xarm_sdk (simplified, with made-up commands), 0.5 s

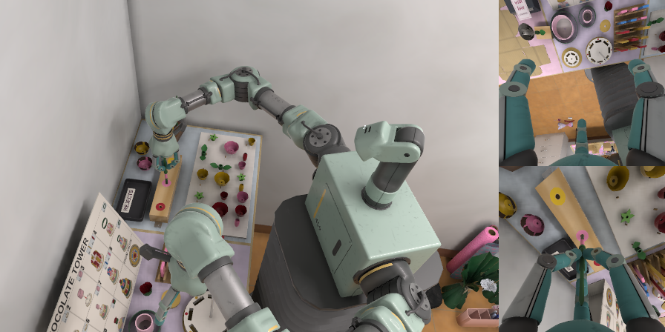R 442 -475 142, 0 0 -100, -18 98 0, 4, tips 0 -9 147, 8 5 147, -10 6 147. L 446 99 459, 0 0 -100, 0 -100 0, 142, tips 0 82 147, 71 -41 147, -71 -41 147. Base. Camera 506 425 1291, -23 -58 -78, -96 24 11
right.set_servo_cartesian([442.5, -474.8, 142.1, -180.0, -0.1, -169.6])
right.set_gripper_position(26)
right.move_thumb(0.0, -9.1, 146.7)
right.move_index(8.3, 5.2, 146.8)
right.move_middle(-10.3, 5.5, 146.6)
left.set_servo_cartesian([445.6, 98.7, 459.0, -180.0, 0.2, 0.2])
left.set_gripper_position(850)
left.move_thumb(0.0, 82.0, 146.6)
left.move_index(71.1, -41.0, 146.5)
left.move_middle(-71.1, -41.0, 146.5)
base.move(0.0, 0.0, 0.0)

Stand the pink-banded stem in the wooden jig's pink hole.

right.set_servo_cartesian([442.3, -473.5, 127.4, -179.9, 0.0, -169.6])
right.set_gripper_position(0)
right.move_thumb(0.0, -6.6, 145.1)
right.move_index(4.1, 2.4, 144.4)
right.move_middle(-6.9, 3.6, 145.1)
left.set_servo_cartesian([445.8, 98.7, 458.9, -179.9, 0.2, 0.2])
base.move(-0.1, -0.1, 0.0)
